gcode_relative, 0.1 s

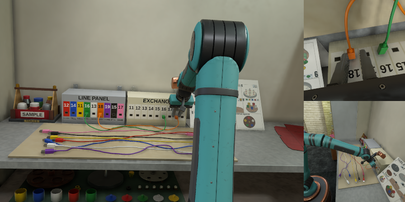R 833 -208 76, 58 -4 -82, 7 100 0, 22. Camera -344 260 381, 94 -27 -19, -26 -96 6

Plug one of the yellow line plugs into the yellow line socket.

G91 G1 X-7.9 Y17.6 Z5.7 A0.0 B0.0 C3.4 S21.8
